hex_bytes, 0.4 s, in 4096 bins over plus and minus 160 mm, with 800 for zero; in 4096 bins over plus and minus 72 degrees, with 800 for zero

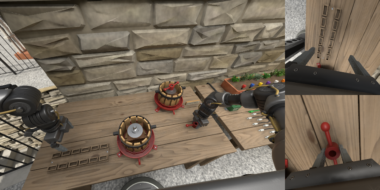R 404 751 401, 0 100 0, 18 0 -98, 42. L -389 560 225, 0 100 0, -18 0 98, 110. Base. Camera 772, 0 73 69, 100 0 0

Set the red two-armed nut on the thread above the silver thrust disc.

7D980371C7FE8017F2BD1800800800800800800007800800800
